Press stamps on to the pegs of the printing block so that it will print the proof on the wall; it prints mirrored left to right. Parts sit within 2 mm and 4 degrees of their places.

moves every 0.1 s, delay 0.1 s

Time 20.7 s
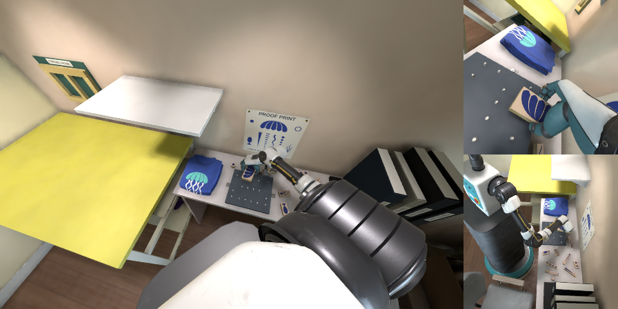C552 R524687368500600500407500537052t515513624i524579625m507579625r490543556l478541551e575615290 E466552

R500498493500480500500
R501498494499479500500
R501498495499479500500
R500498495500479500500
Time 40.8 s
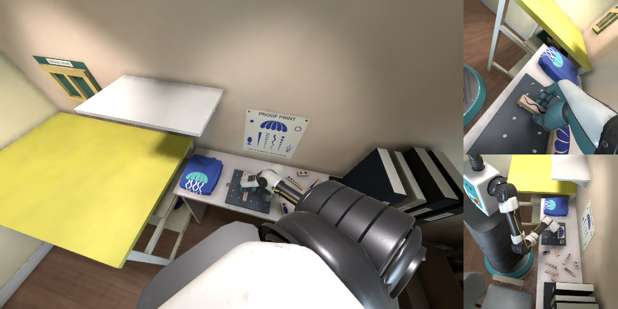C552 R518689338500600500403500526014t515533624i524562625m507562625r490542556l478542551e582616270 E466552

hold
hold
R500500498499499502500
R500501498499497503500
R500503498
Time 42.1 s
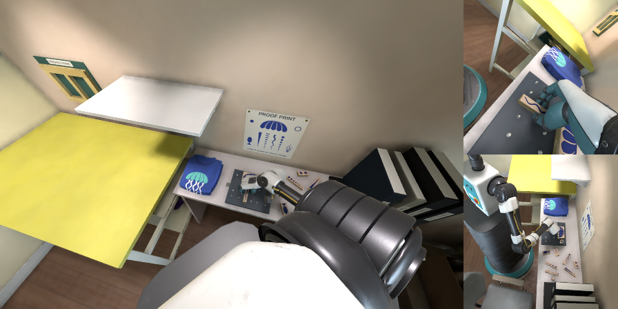C552 R518693338497600500403497523014t515533624i524562625m507561625r490542556l478542551e581617270 E466552

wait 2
Rt500506498i500497499m500498499
Rt499500500i500499500m500499500
R499500500t500498500i500502500m500502500
R499498500t500496500i500504500m500504500
R499497500i500504500
R499494500t500499500i500501500m500501500
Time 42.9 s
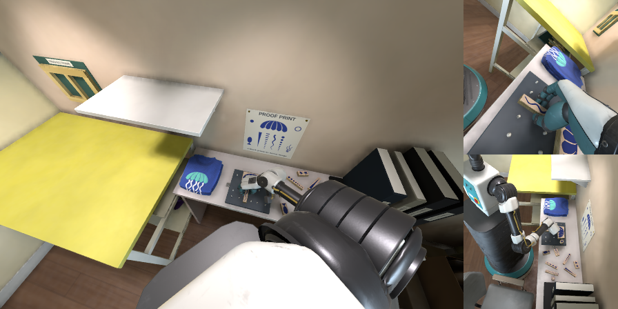C552 R518693338497600499403498523020t515530624i524565625m507564625r490542556l478542551e580617270 E466552

R499487500t500496500i500502500m500502500r500500503l500498504
R500481501m500502500r500499503l500499503
R508480504499502500500t500497500r500498507l501498506
R518483508499504500500r500500504l501500503
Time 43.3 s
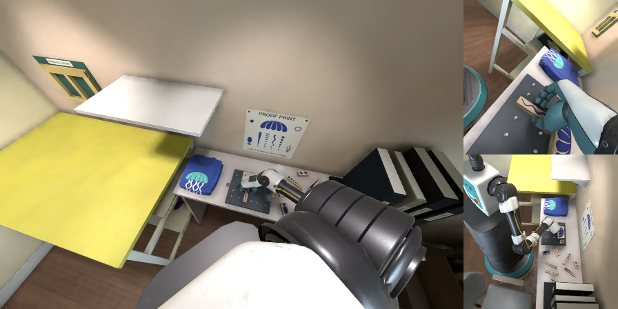C552 R519688338498600499403498523026t515526624i524567625m507567625r490542559l478540554e583615271 E466552

R532490515500506500500r500499503l500500503
R542496520500507500500r500500502l500500502
R549499522500509500500
R548499521500509499500r500500502
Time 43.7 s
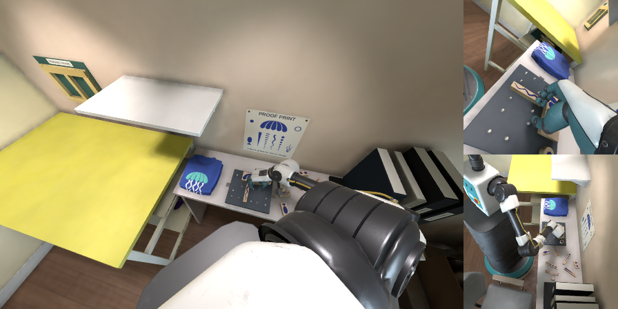C552 R533685344497600499405498532027t515526624i524568625m507567625r490541563l478540558e595602279 E466552

R548499519500509499500r500500502l501500501
R548498517500509499500
R549499515500510499500m500501500
R547499512500509499500r500500501l500499501
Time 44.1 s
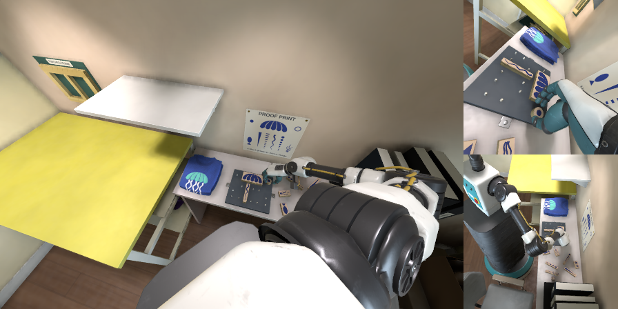C552 R553685352498600499410498544027t515526624i524568625m507567625r490541565l479540559e602585289 E466552

R547499509500509500500
R546499507500509500500
R545498505500510500500
R544498502500510499500
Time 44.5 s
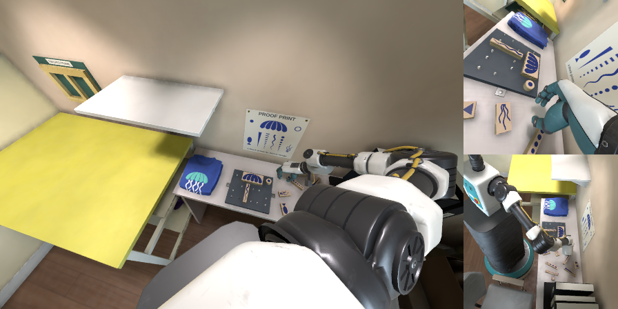C552 R572685356498600500416499555027t515526624i524568625m507568625r490540566l479539560e603574296 E466552

R544497500500509499500
R545498497499509500500
R544497496500509500500
R544498493500510500500
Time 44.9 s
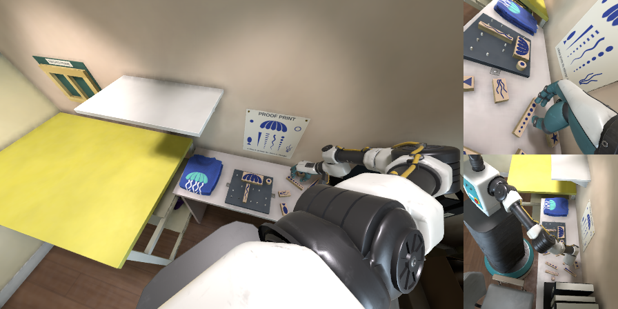C552 R591685356499600500424499565027t515526624i524568625m507568625r490540566l479539560e603572297 E466552

R544498492500509499500
R541499491499509499500
R533504493500507500500
R523510494500505500500
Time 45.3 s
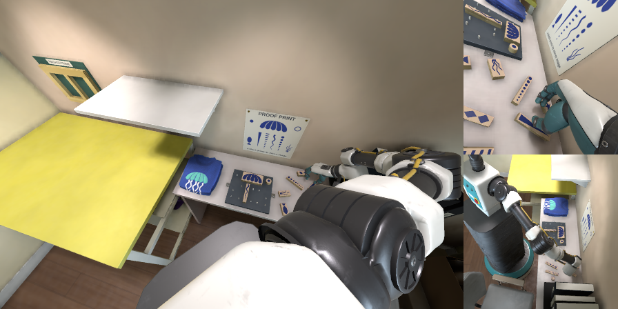C552 R608686353500600500433500575027t515526624i524568625m507568625r490540566l479539560e603573295 E466552

R511512496
R502508499
R498504500
hold
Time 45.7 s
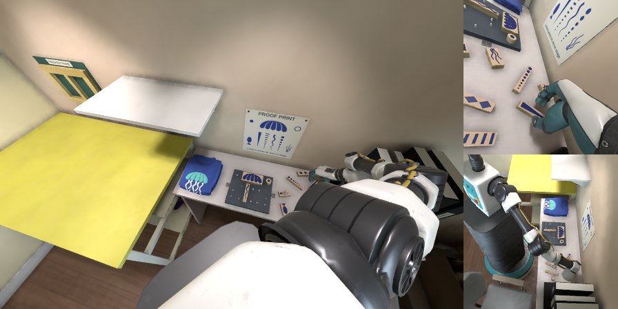C552 R613691352499600500436499576027t515526624i524568625m507568625r490540566l479539560e601582292 E466552

hold
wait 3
R498496499
hold
hold
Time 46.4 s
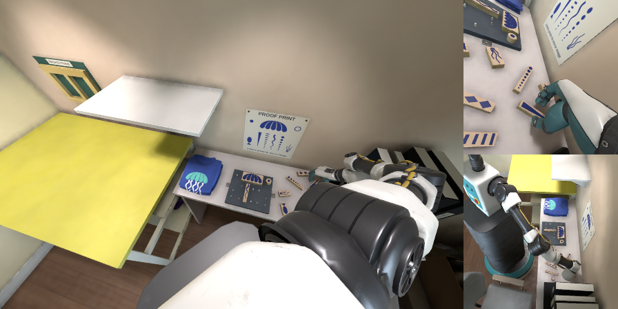C552 R613691352499600500436499576027t515526624i524568625m507568625r490540566l479539560e601583292 E466552

hold
R498505499500501499500
R498512499t500505500i500495500m500496500
R498513499
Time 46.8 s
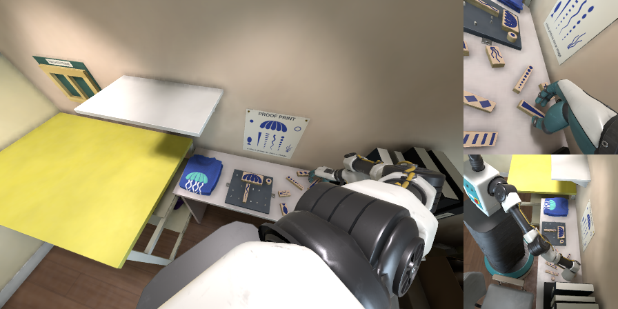C552 R613692352500600500436500577027t515526624i524567625m507568625r490540566l479539560e601583292 E466552

R498509499t500505500i500495500m500496500
R498504499t500504500i500495500m500496500
Rt500504500i500495500m500496500
Rt500499500i499500500m500496500
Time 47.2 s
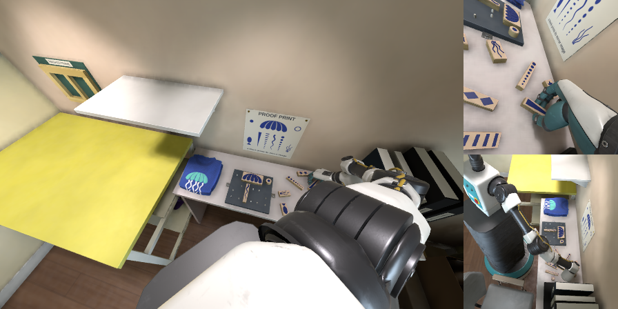C552 R613697352500600500436500577017t515531625i524562626m507563625r490540566l479539560e598590291 E466552

Rm500495500
R498497499t501505499i499497499m499499500
R498496500t501511497i500494499m499499499r500500498l500501498
R498494500t501516496i500492498m499497498r500500497l501500497
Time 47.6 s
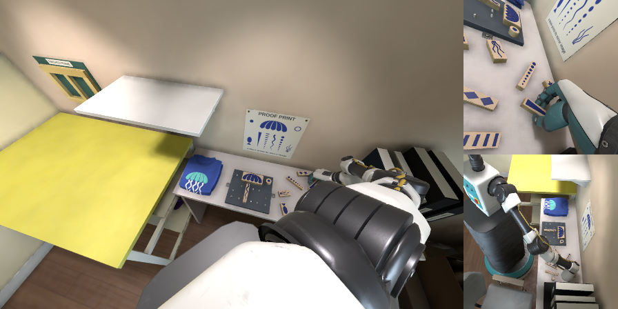C552 R613697352500600500436500577016t515530625i523561625m506561626r490540566l479539560e598590291 E466552

R498491500t501514496l501501497
R498484499t501512497m500495498r500500497l501501497
R497478500t502512497i498493498r500500497
R490476505l500500498
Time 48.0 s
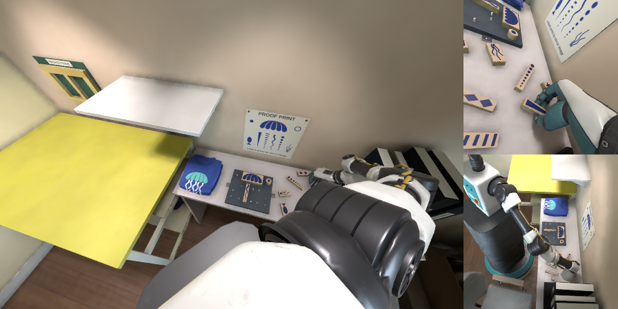C552 R613693352500600500436500577014t514532624i524560626m506562625r490541562l479540556e600586291 E466552

R479478511r500500497l500500498
R465484520500501500500
R455491526499501500500r500501497l500501498
R453494527
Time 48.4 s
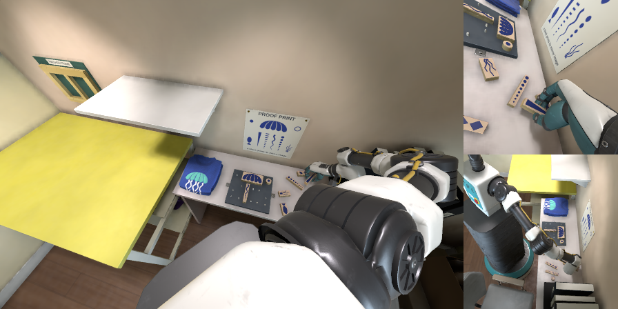C552 R604686358500600500437500577014t515532625i524561626m506562625r491540559l479540554e603575295 E466552

R457495524500501500500
R462496520501502500500m500494497r499501498l500501498
R463496518
R464496518
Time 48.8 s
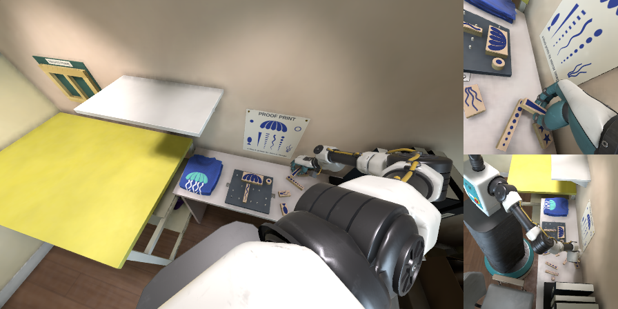C552 R587685367500600500438500578014t515532625i523561626m506561625r490542557l478542552e602577296 E466552

R462495517500501500500
R458494517500502500500
R456493516
R454495514501502499500
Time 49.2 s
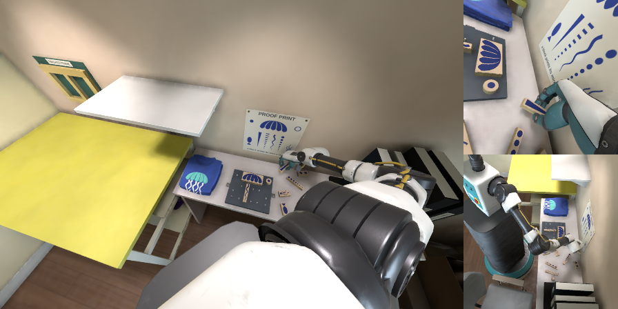C552 R572684374500600499439500579014t515532625i523560626m507561625r490542556l478542551e599586292 E466552

R453497511
R452497508
R453496505501501500500
R454496501501502500500i499492497m499496498r500501500
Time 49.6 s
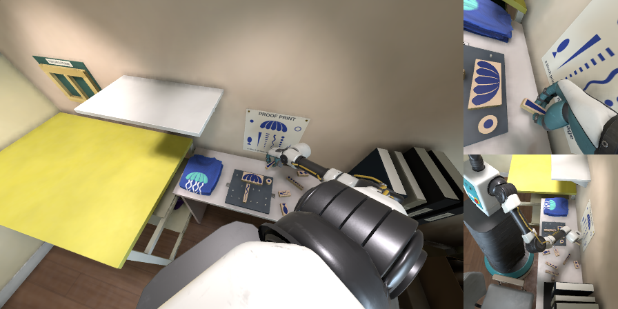C552 R553683379500600499440500580014t515532625i523560626m507561625r490542556l478542551e591600290 E466552

R456496497
R455495494500501500500
R455495492500501500500
R456496490
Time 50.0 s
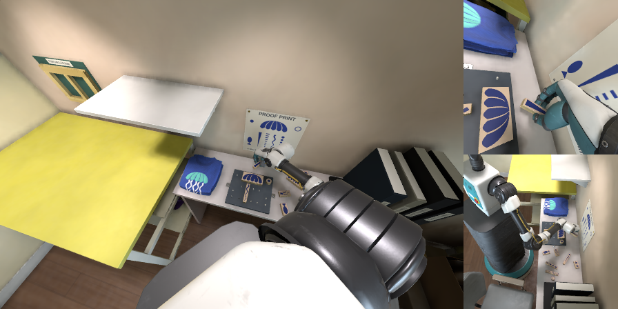C552 R535682377500600500442500581014t515532625i524560625m506561625r490543556l478542551e581612287 E466552

R456496488500501500500
R455496486500502500500
R460496487
R469497490
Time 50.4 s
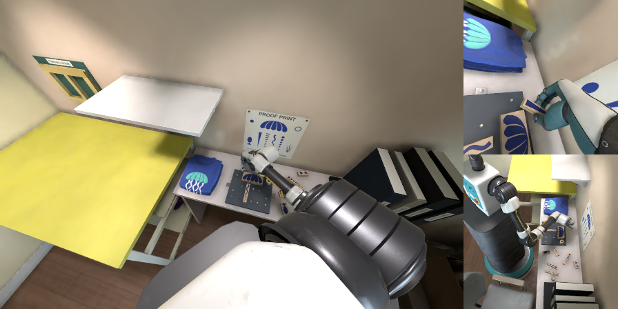C552 R518681373500600500444500583014t515532625i524560625m506561625r490543556l478542551e568622282 E466552

R481498493
R491498496
hold
hold
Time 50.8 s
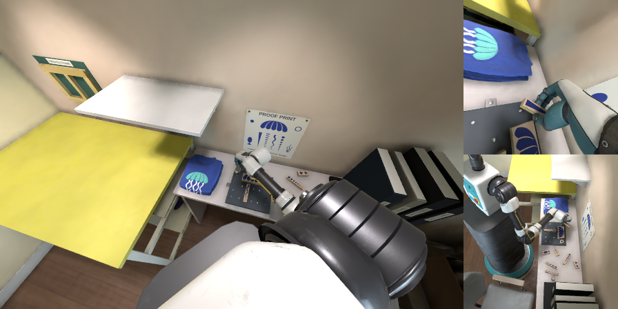C552 R511680370500600500444500583014t515532625i524560625m506561625r490543556l478542551e560626279 E466552

R500499500
hold
B496505500
B487514499
B478524499
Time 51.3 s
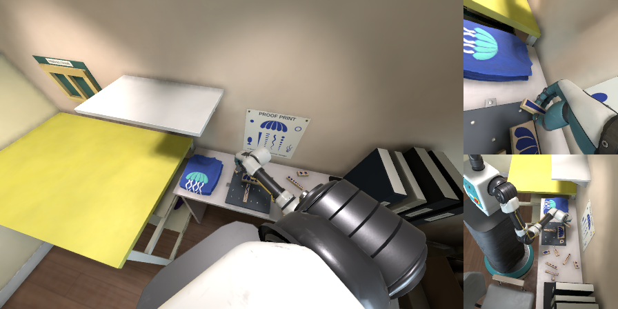C552 R511681370500600500444500583014t515532625i524560625m506561625r490543556l478542551e560626278 E466552

B471532499
B466536499
B466537498
B469533498
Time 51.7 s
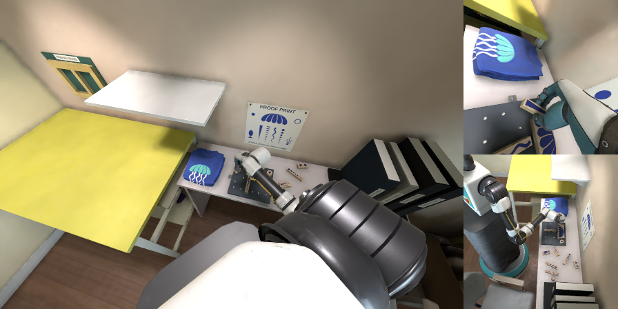C552 R511680370500600500444500583014t515532625i524560625m506561625r490543556l478542551e560626278 E466552

B477526499
B485516500
hold
hold
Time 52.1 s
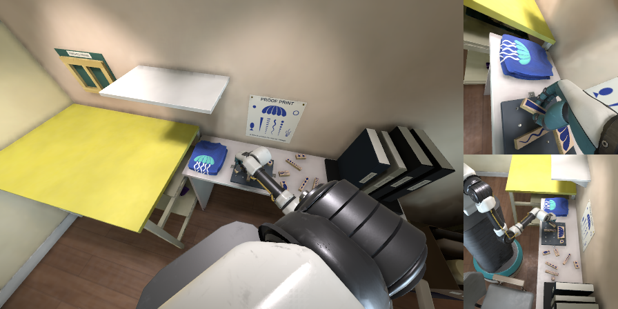C551 R512680372500600500444500583014t515532625i524560625m506561625r490543556l478542551e561626282 E466552

hold
hold
hold
hold
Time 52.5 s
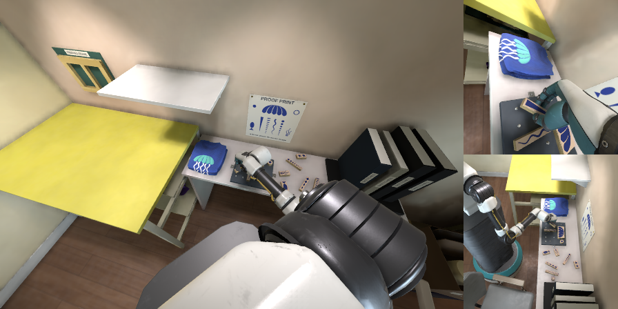C552 R511681370500600499444500583014t515532625i524560625m506561625r490543556l478542551e560626278 E466552

hold
hold
hold
hold
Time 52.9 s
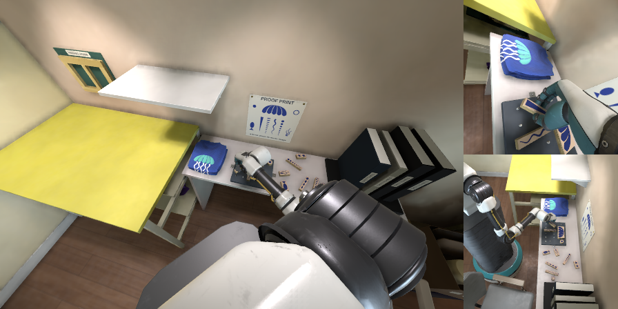C552 R511680371500600500444500583014t515532625i524560625m506561625r490543556l478542551e560626280 E466552

R501499499500504500500
R502498499500508500500
R505499498500513500500
R507499499500517500500
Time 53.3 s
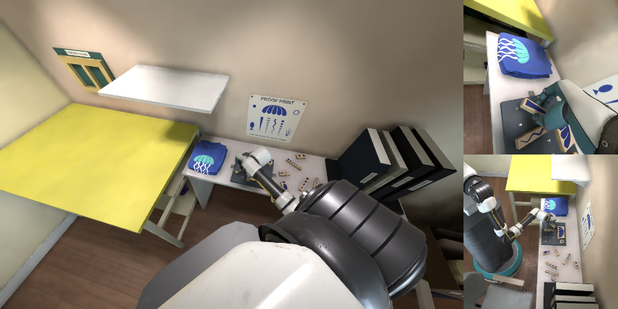C552 R512680370500600500448500585014t515532625i524560625m506561625r490543556l478542551e560627278 E466552

R508500499500520500500
R508500499500521500500
R508500498500521499500
R508499498500521499500t503512496m501496499
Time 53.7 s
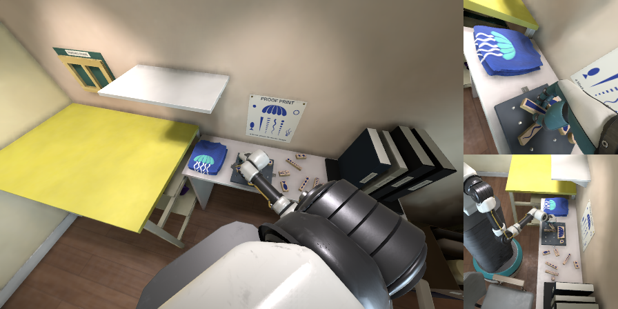C552 R515681370499600500472500596014t515532625i524560625m506561625r490543556l478542551e558628275 E466552

R507499499501520499500
R508499500501520500500
R508500499500520500500
R508500499500521500500
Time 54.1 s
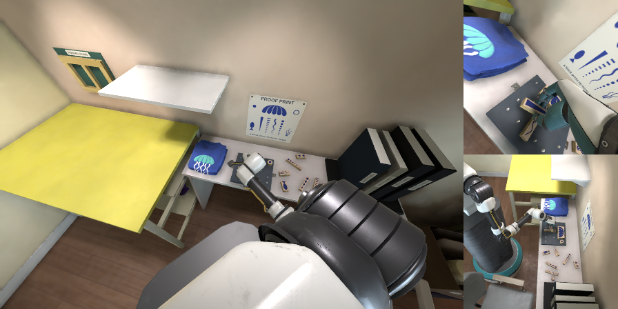C552 R519681370500600500500500600014t515532624i524560625m507561625r490543556l478542551e554630273 E466552

R508500499500521500500
R507499499500520500500
R508499499500520499500
R508499499500520499500
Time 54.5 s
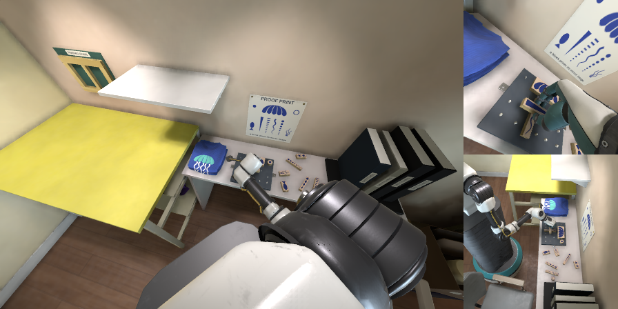C552 R522681370499600500528500596014t515532624i524560625m507561625r490543556l478542551e550631273 E466552

R508499499500520500500
R507499499500520500500
R508499499500520499500
R508500499500521499500
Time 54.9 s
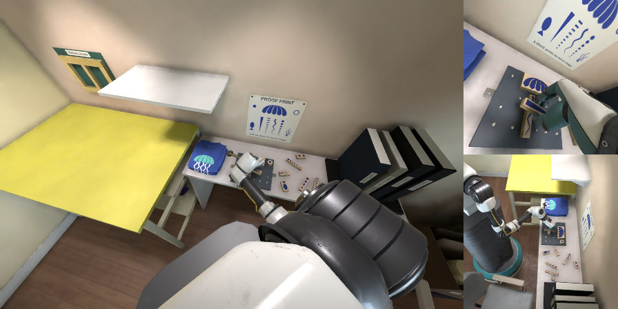C552 R526682370499600500554500584014t515532624i524560625m507561625r490543556l478542551e546631274 E466552

R508500499500521500500
R508500499500520500500
R508499499500520500500
R508499499500520500500
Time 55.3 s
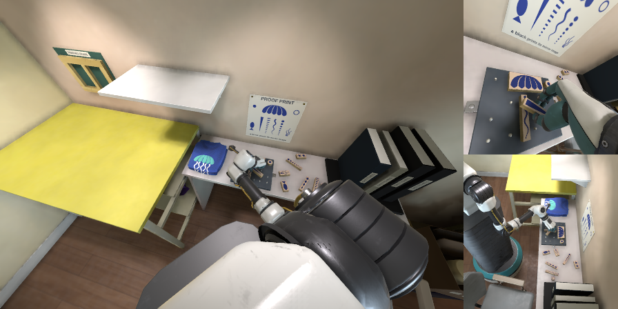C552 R529682369500600500576500565014t515532624i524560625m507561625r490543556l478542551e542631278 E466552

R508499499500520500500
R508499499500520500500
R508499499500521500500
R508499499499521500500
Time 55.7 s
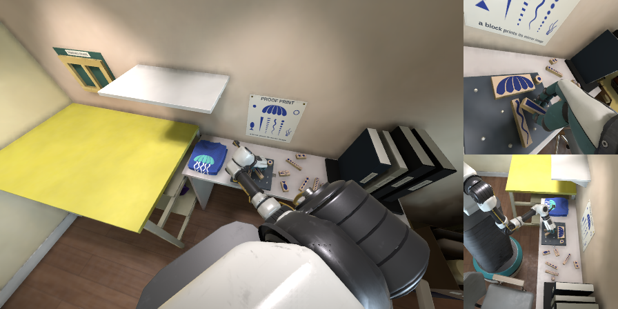C552 R533682369499600501591500541014t515532624i524560625m507561625r490543556l478542551e539630283 E466552

R508499499499520500500
R508499499500520499500
R508499499500520499500
R508499499500520500500
